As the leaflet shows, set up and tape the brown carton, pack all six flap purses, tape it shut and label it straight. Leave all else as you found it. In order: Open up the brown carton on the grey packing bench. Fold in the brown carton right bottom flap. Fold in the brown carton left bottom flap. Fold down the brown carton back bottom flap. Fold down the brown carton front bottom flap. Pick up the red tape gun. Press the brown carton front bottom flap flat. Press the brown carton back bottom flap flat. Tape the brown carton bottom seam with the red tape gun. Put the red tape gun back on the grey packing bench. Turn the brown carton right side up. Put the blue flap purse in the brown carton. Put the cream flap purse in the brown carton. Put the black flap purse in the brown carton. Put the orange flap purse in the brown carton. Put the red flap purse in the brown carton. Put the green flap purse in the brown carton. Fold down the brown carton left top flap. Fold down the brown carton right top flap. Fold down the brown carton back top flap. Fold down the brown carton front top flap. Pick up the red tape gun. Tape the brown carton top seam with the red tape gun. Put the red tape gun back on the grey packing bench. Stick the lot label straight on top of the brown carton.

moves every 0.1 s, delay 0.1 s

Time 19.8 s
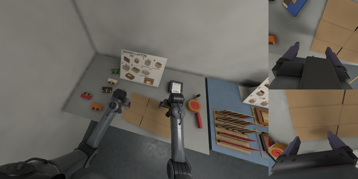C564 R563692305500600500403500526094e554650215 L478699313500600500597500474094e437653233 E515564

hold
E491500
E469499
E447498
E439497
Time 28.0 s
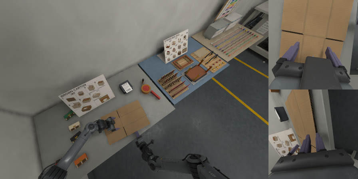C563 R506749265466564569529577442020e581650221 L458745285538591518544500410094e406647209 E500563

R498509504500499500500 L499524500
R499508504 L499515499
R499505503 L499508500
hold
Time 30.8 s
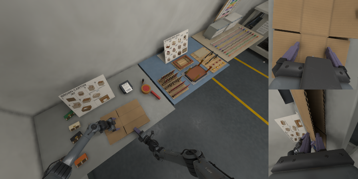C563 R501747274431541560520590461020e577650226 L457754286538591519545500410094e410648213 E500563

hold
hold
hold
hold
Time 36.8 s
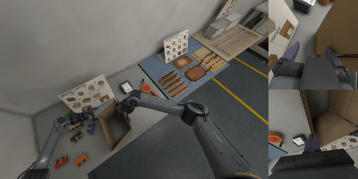C563 R475689307471593523413485453002e569613279 L424717307559572538563489423094e392639210 E500563

L470500513500519500500
R500502499 L475500507500513500500e494476548
R501505500 Le496487522
R501506499501500500500 L497501499499501501500
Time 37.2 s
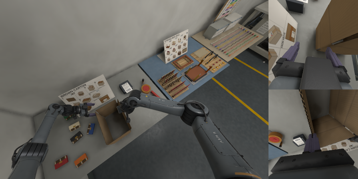C563 R475689307471593523413485454002e569613279 L412716312566572523543489411094e387629236 E500563

hold
hold
R501505498
hold
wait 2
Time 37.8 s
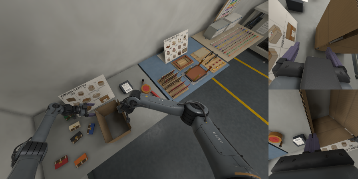C563 R475689308471593524413485454002e569613279 L413717312566572522543489411094e387628237 E500563

L500501498
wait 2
R501505498501500500512
R501505498501499498500
hold
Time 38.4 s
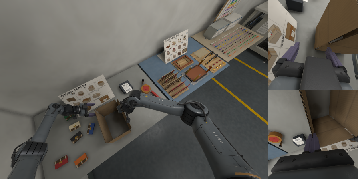C563 R475689308471593524413485454002e569613279 L413717312565572523543489411094e387628237 E500563

hold
hold
hold
hold
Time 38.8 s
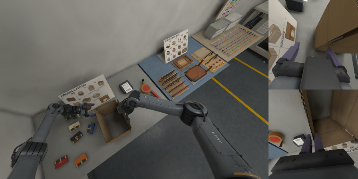C563 R475690307473593524413487453014e568613279 L413717311566572522543488411094e387628237 E500563

R501497499500500500512 L499496502500501501500
R504481494502498500500e506491505 L494477511499507503500e491484514
R506466489504494498500 L490458521498513506500e486467531
R506471493509487496500 L495450528497513507500e489461540
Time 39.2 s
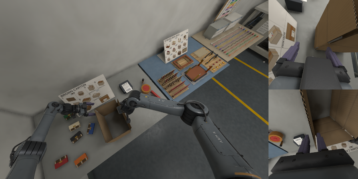C563 R476687306472593525413487452026e569611280 L412713313565574519540489409094e385625239 E500563

R504485497513480494500 L505453526495512505500e500462543
R505494497515478493500 L515460524494510504500e508465543
R503494499516478493500 L521463527495508503500e514467541
R503494498516477493500 L529465529496506503500e519468540
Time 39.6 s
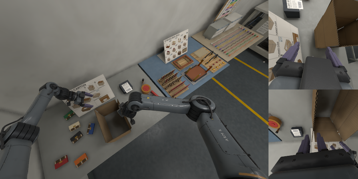C563 R478678303472590534429504430026e573606282 L413693325561579503524486404094e384609257 E500563

R504494499516478493500 L536467532496504504500e525469539
R504495500517479492500 L541471534498502504500e527471535
R503496499518480492500 L544475535500500504500e526474528
R503495498519481492500 L545482536503497505500e522480521
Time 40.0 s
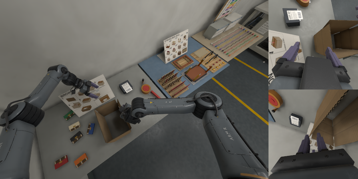C563 R480676303468583546457531415026e576600284 L428678339557582495519482403094e394596273 E500563

R504495499520482491500 L548489537506494506500e520491514
R503495499520483490500 L549496538510490508500e515502508
R502496499519485490500 L546500537512489508500
R501498499512491494500 L528501523508492505500
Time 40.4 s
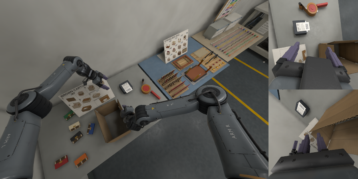C563 R481674303464572560487559421026e575591288 L449673355548587507528492404094e403591280 E500563

R501499500 L509500509
hold
hold
hold
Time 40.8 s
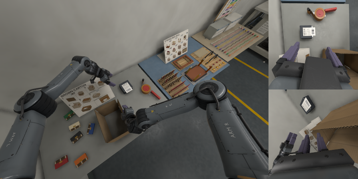C563 R482673302463567564497568427026e572586289 L456673361543589516535500406094e406592281 E500563

hold
hold
L499501500
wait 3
B496500502
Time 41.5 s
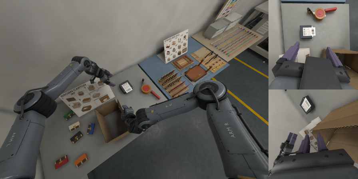C563 R482673302463567564496568427026e572586289 L456673361543589516535500406094e406592281 E500563

B485499506
B471497512
L500502498500500500500 B457496518
B448495522
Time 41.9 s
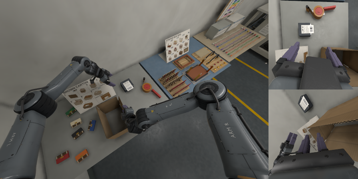C563 R482673303463567564496568427026e573586291 L456673361543589516535500406094e407592284 E500563

B443495523
R500500500 B444495523
B449496521
B459497517
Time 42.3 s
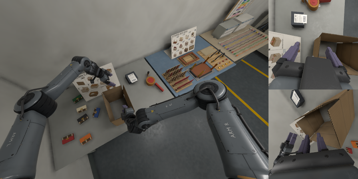C563 R482673302463567564496568427026e573586292 L456673361543589517535500406094e407592285 E500563

L500499501 B472498512
B488499506
hold
hold
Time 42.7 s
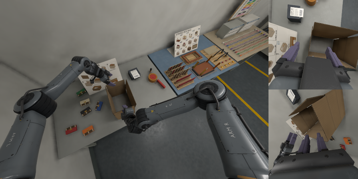C563 R482673302463567564496568427026e572586289 L456673361543588517535500406094e406592281 E500563

hold
hold
hold
R506516493503494497500 L501519488497500507500
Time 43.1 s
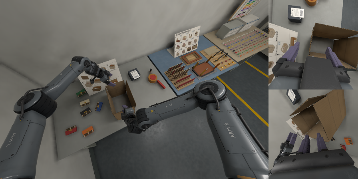C563 R482673303463567564496568427026e572586289 L456673361543588517535500406094e406593281 E500563

R513532487506489494500 L502535478495500513500
R514533490511490492500 L503527483496500509500
R509527497513494490500 L500508495
R504526502507499487500 L498500501500500501500
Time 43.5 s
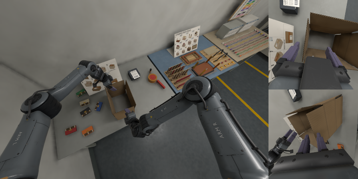C563 R486685299461563567512576436026e561581291 L456683355532594512535500406094e409595281 E500563

R505526503500503485500
R506517503499503489500
hold
hold
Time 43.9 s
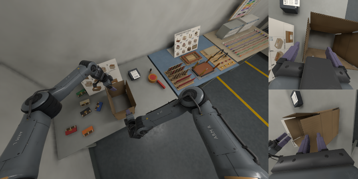C563 R488694300474567570524575438026e562595288 L456683355532594512535500406094e409595281 E500563

L500500500
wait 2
R500500501
L501500501
hold
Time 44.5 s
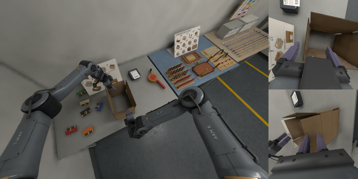C563 R488694300474567570524575438026e562595287 L456683355532594512535500406094e409595281 E500563

R499499500
hold
R500500500
R499499504 L500508499
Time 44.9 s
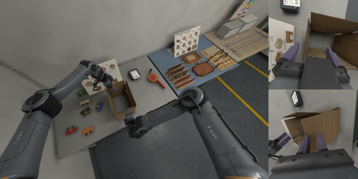C563 R487693300474567570524575438026e562595287 L456683355532594512535500406094e410595281 E500563

R496497510 L500522499
R495496514 L502525495
R495497515 L504512488
R494499516 L505502484
